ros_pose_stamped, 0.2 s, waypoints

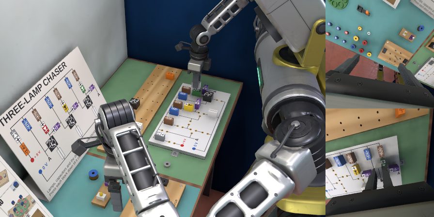R 259 -443 845, 0 -1 -100, -25 -97 1, 15. L 408 206 1006, 0 0 -100, 0 -100 0, 110. Base. Camera 256 757 1704, 8 -77 -64, -99 -12 1
right_pose: {position: {x: 0.2586, y: -0.4433, z: 0.8449}, orientation: {x: 0.992, y: -0.125, z: 0.001, w: 0.003}}
right_gripper: {position: 0.0149}
left_pose: {position: {x: 0.4080, y: 0.2059, z: 1.0061}, orientation: {x: 1.000, y: 0.000, z: -0.001, w: 0.000}}
left_gripper: {position: 0.1100}
base: {forward: 0.0000, left: 0.0000, turn_left: 0.000}

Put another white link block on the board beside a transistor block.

right_pose: {position: {x: 0.2048, y: -0.4386, z: 0.8450}, orientation: {x: 0.992, y: -0.125, z: 0.003, w: 0.001}}
right_gripper: {position: 0.0000}
left_pose: {position: {x: 0.4079, y: 0.2058, z: 1.0064}, orientation: {x: 1.000, y: 0.000, z: 0.000, w: 0.000}}
base: {forward: -0.0002, left: -0.0001, turn_left: 0.000}
